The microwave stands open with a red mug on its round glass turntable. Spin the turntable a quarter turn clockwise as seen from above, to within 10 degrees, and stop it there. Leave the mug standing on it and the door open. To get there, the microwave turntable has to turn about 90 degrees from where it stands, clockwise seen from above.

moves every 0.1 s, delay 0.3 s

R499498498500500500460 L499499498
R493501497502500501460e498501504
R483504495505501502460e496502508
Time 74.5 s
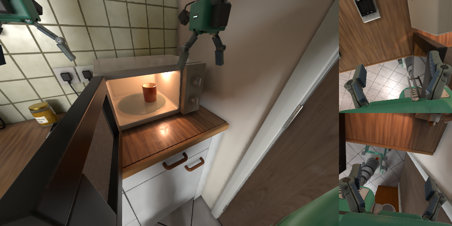C534 R523515337500600500590500543116e594461291 L419511329500600500590500543116e429465244

R472512496509502503500e494505515
R462521499512502504460e490508522
R462530507514502506460e489512529
R467535517515503506460e491517534
R476537526516503507460e492517530
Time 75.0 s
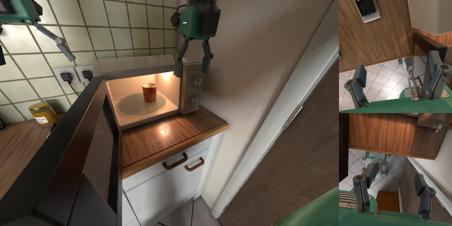C534 R515519336497600509591499541067e593462294 L419511329500600500590500543116e428465244

R484538533516503507472e490511520
R489536536516502507500e488505512
R492535538515502506500e485504510
R493533540515502506500e482504511
R494532542516503506500e478505512
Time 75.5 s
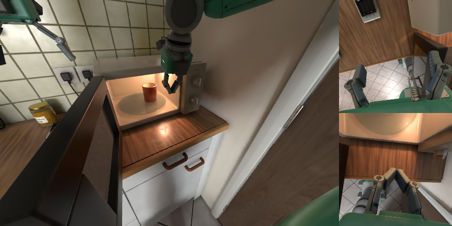C534 R502536347489594532593498537000e588468306 L419511329500600500590500543116e429465244

R493530544516503506500e473506514
R491529544516503506500e470510517 L500499498
R489525541515502506500
R489521535513502505500e471514517
R490515528511502504500
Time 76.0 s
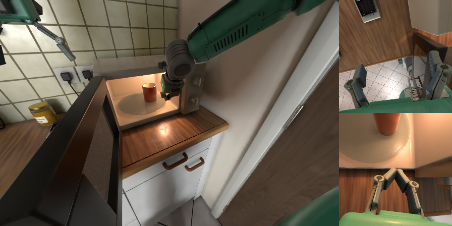C534 R497556370482579558595499532000e578470312 L419511329500600500590500543116e429465244

R492510520509502503500
R495505512
R498500505
R500498501501500500500
R500498498
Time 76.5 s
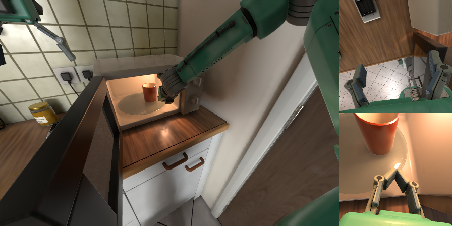C534 R492565385478565573596500528000e566476320 L419511329500600500590500543116e429465244

hold
R497500503
R494503510
R492508515
R491510516
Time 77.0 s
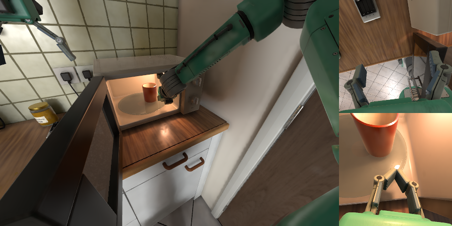C534 R492565386478565573596500528000e565477321 L419511329500600500590500543116e429465244

R492512512
R495513506
R498510500
R499504496
R498503489500499500500
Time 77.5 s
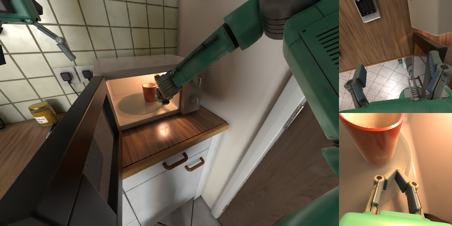C534 R488571394479565573596500528000e560482325 L419511329500600500590500543116e429465244

R496503482
R491503475499498500500 L499499499
R487503470499497500500
R482503468499497499500
R477503470499497499500
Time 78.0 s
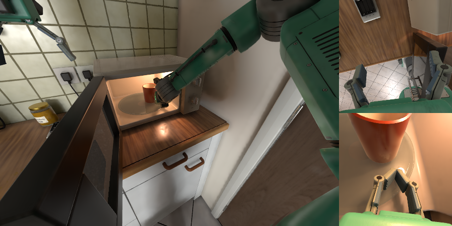C534 R487572390478563574596500529000e559483326 L419511329500600500590500543116e429465244

R473504473499497499500
R470503477499497500500
R469503482499497500500
R466503486499497500500
R467503490499497500500
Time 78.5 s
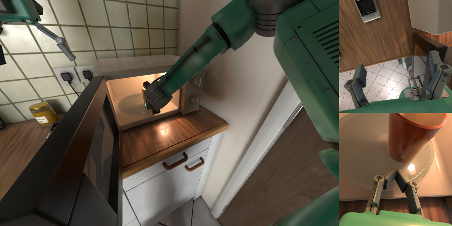C533 R476572376475564573594500533000e552481323 L419511329500600500590500543116e429465244

R469504494499497500500
R477504498
R484503499499498499500
R491503499
hold
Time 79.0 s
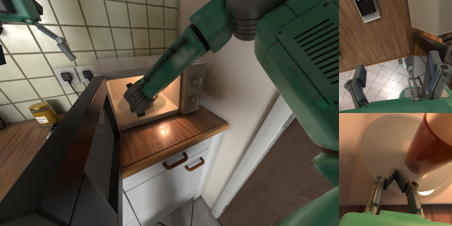C533 R460572372471564572593500537000e541483321 L419511329500600500590500543116e429465244

R499503498
hold
R500502498500500500540
R501494496500500500540
R503481493499499500540
R512472482499499500540
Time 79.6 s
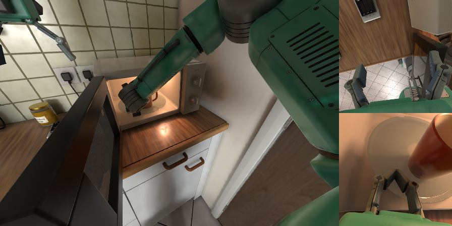C533 R457572372471564571593500538000e537484320 L419511329500600500590500543116e429465244

R524471468500500500540
R534476460500500500540
R538480459500501500540e531476484
R539483460500501500532e532480484
R538484461
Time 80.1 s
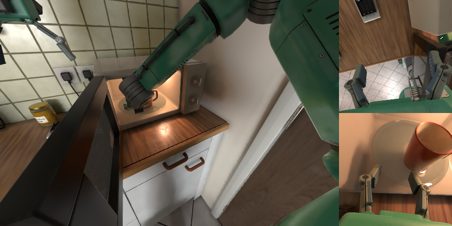C534 R463563363470564571592500538071e544476315 L419511328500600500590500543116e429465244

R534486465
R527488472
R517493482
R507496492
hold
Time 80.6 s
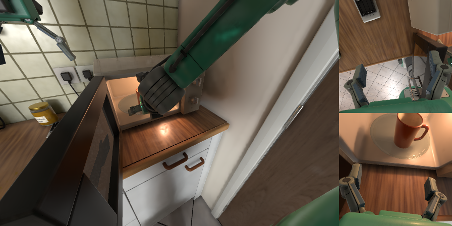C533 R482555344470564571592500538116e560464305 L419510329500600500590500543116e429465244

hold
hold
hold
hold
R500497498
hold
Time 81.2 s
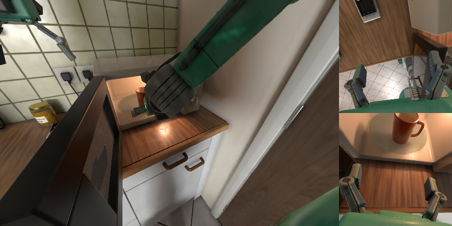C534 R485554341471564571593500538116e564462302 L419511329500600500590500543116e429465244

hold
R500498498
hold
hold
hold
hold
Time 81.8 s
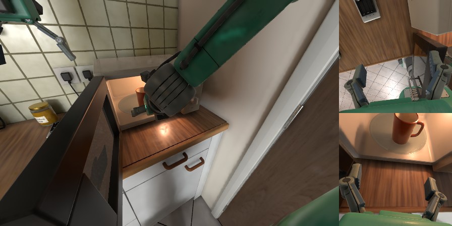C534 R485553341471564571593500538116e564462302 L419511329500600500590500543116e429465244

hold
hold
hold
hold
hold
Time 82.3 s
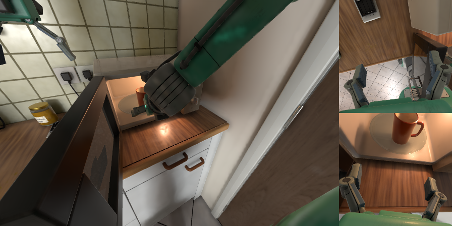C534 R485553341471564571593500538116e564462302 L419511329500600500590500543116e429465244

hold
hold
hold
hold
hold
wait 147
done
